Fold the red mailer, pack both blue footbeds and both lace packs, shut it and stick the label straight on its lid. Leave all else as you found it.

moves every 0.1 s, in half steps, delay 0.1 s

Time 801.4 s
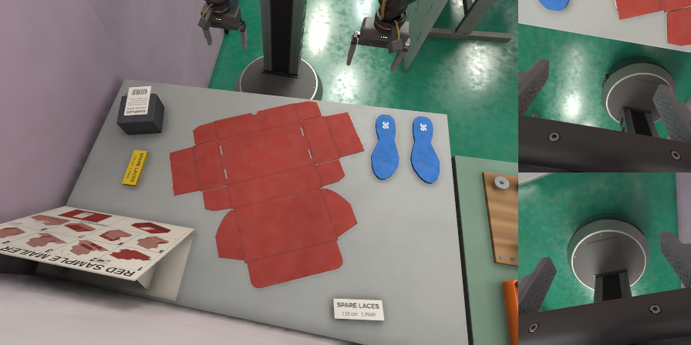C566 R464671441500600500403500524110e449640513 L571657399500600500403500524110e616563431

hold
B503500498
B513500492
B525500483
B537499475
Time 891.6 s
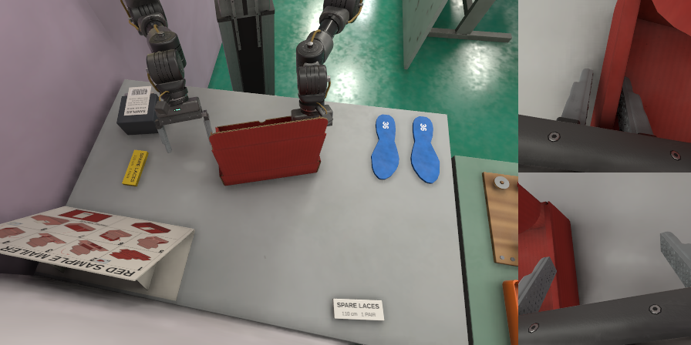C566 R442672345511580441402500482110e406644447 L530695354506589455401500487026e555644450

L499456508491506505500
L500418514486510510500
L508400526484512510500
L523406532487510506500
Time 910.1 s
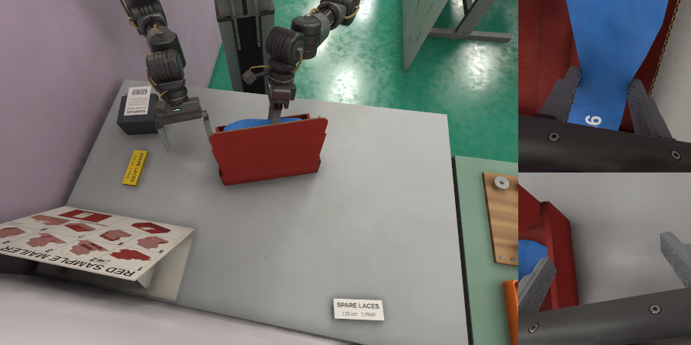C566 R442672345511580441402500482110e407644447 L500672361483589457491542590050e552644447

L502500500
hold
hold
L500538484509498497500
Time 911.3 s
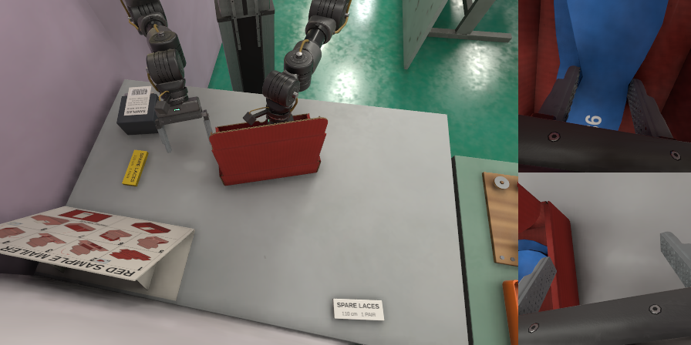C566 R442672345511580441402500482110e407644447 L501694355490596474487525596059e543642437

hold
hold
hold
hold
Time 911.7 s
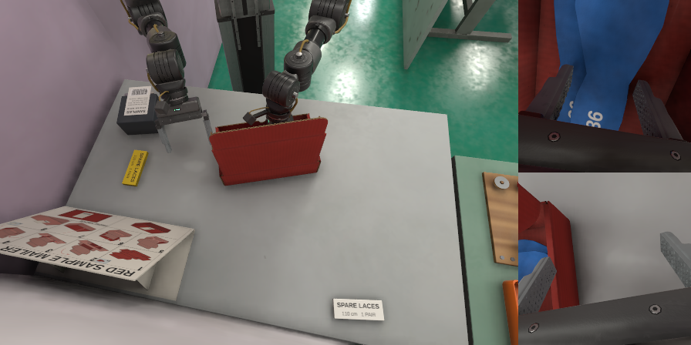C566 R442672345511580441402500482110e407644448 L501694354490596474487525596064e543642437

R484498498500480514500 L505454507485502504500
R464500497502460529496 L512410516471504508500
R452502499503454537500 L526392528471502504500
R453502501500458540495 L543402537482498501500
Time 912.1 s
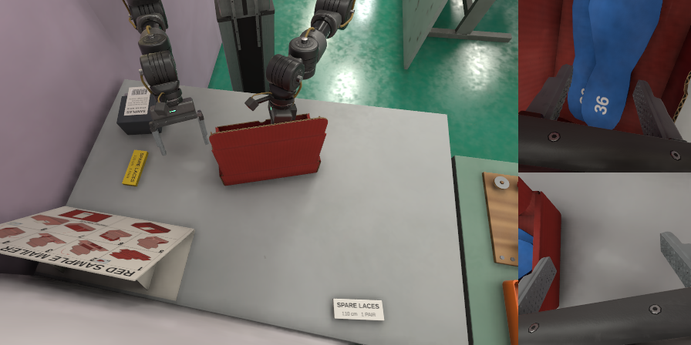C566 R437672345511582443407488465107e408644448 L503683356487592462487536592064e548643442

R454500495500458542500 L553424534491488505500
R453502493500458542500 L558446529494474511500
R454502495502460539500 L559468521497460518500
R454500495502458539496 L564482518500450524500
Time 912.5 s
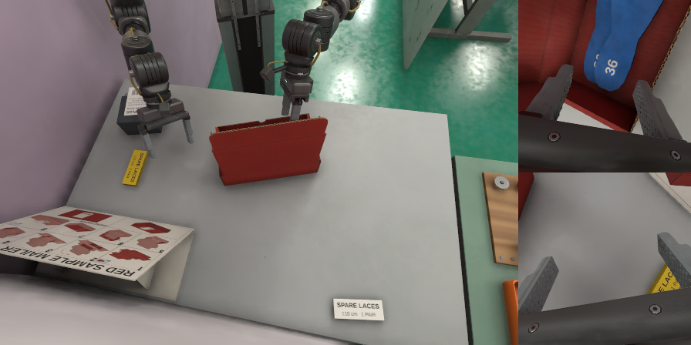C566 R428673344503584445429463440105e396642444 L513668363487588454474542587064e554645452

R460500498504458539500 L566490516500444526500e507500548
R458500498504462539500 L566494516500442526500e513498545
R454502495507464535500 L567496514500444526500e508498542
R453502493509464536496 L563498512500442526500e492498541
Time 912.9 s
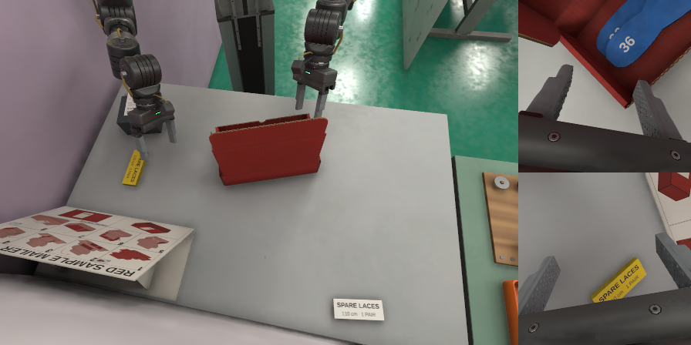C566 R417673343494585448466449421101e387639439 L529666367490586449431531566064e554645465

R456502497509464534500 L562502505500442526500e495498530
R454498495509466534500 L561506497498442524496
R456502497511466532500 L556514488498444524500
R456502495513466532497 L556520480499444522492
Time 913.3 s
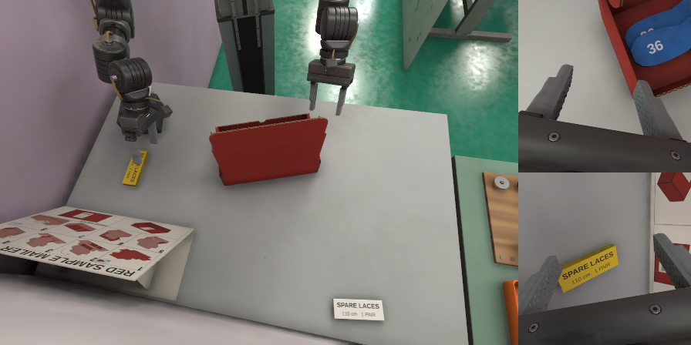C566 R408673342486586451500451413097e387639437 L541667367496584446407516532060e552644469

R456504495513464532500 L547524469496444524500
R456506495513462532500 L542524464497450518500e508504473
R460508496517448533500 L524518475498468512500e511502479
R462512494521438532500 L512508490e513500492
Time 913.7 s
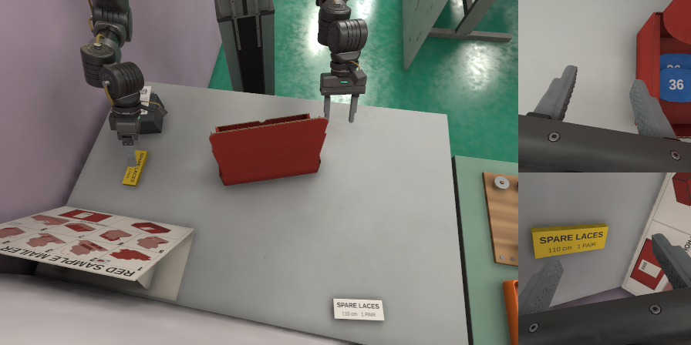C566 R400674342480587454532462413094e386639434 L548671361503583445400503500056e549645466

R467522493527444520500 Le496500501
R462534494535456511497e630526445
R466556497544464501500e626512418 L500500500498502500500
R470576497555466494500e570490399
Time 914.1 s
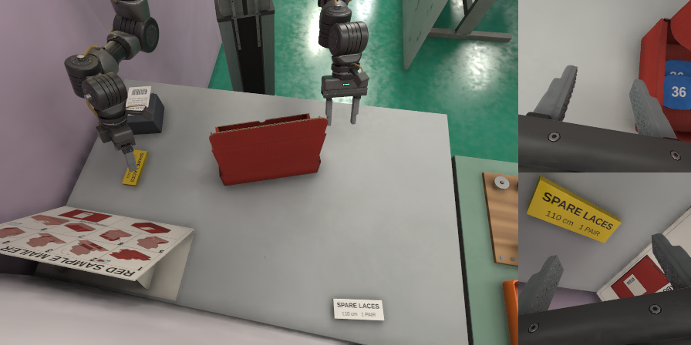C566 R392680340484593466566485427091e403643427 L549672361503583444400503498056e551645465

R482564497548476493500e521482416
R490530498525490496500e498490461
R496506501e497498491
Re498500500
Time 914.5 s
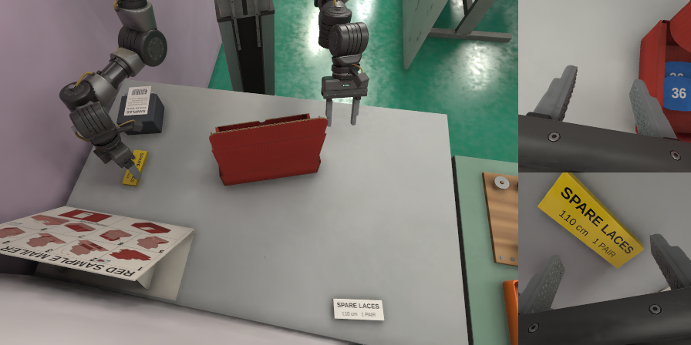C566 R388690340492599490576500435091e411640412 L549672360503583444400503499056e548645466

hold
hold
hold
L498500500
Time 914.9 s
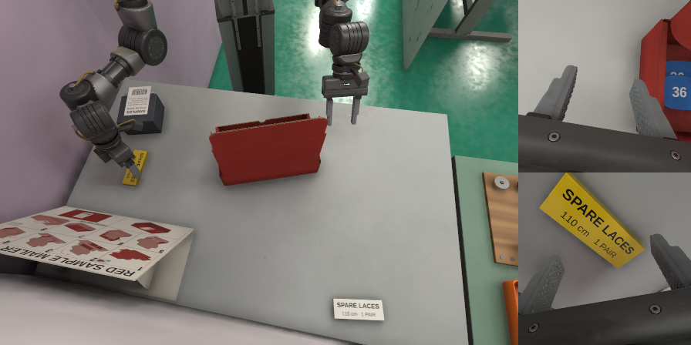C566 R389690340491599490576500435091e411640412 L549672360503582444400503499056e548645466

hold
hold
hold
hold
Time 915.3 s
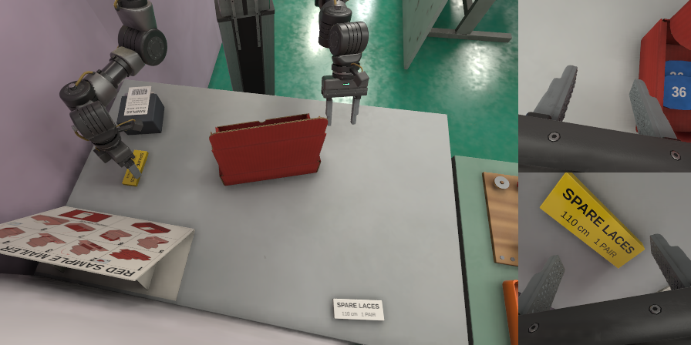C566 R389690340491599490576500435091e411640412 L549672361503582444400503499056e548645466

R500500500
R499498504
hold
hold
